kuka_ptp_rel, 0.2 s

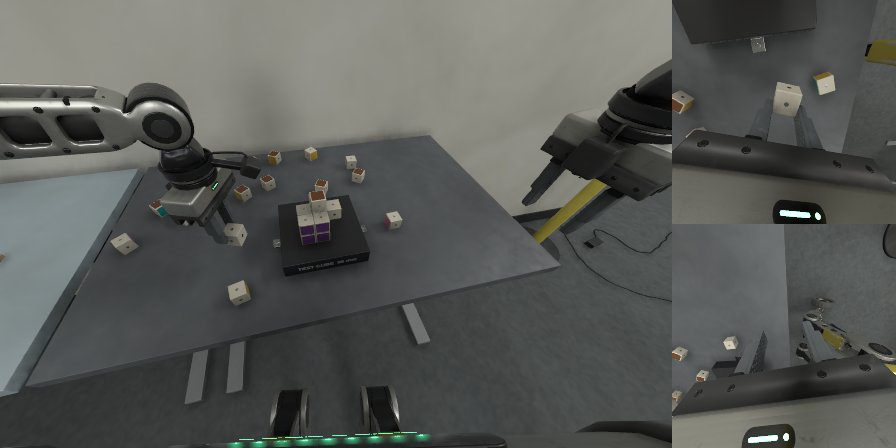R joints 123 77 -107 122 104 -99 -66, 339 -325 1011, 0 0 -100, -94 -34 0, 51. L joints 106 51 -109 115 97 -80 -36, 396 198 918, -1 0 -100, -99 15 1, 30. Torso joints 374. Base. Head -2 49. Camera 118 -3 1244, 66 -2 -75, -3 -100 0

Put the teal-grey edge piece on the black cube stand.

L: PTP_REL {A1 -2.77, A2 -9.80, A3 2.48, A4 -11.53, A5 1.47, A6 -0.61, A7 -17.39}
L: GRIP(20.4)
